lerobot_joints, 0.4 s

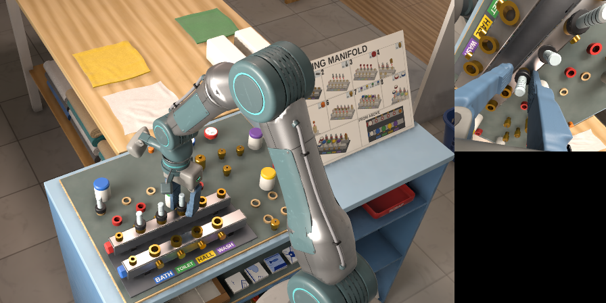R joints -10 25 119 0 36 73, 483 84 80, -1 0 -100, 89 46 -1, 32. Torso joints 214. Base. Camera -330 502 1172, 59 -40 -70, -52 -85 5
{"j1.pos": -10.5, "j2.pos": 25.2, "j3.pos": 119.0, "j4.pos": 0.1, "j5.pos": 36.2, "j6.pos": 73.1, "grip.pos": 36, "t1.pos": 213.5, "forward.pos": 0.0, "left.pos": 0.0, "turn_left.pos": 0.0}

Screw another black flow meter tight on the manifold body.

{"j1.pos": -11.5, "j2.pos": 24.3, "j3.pos": 120.5, "j4.pos": 0.1, "j5.pos": 35.4, "j6.pos": 24.0, "grip.pos": 36, "t1.pos": 213.5, "forward.pos": 0.1, "left.pos": 0.2, "turn_left.pos": 0.0}
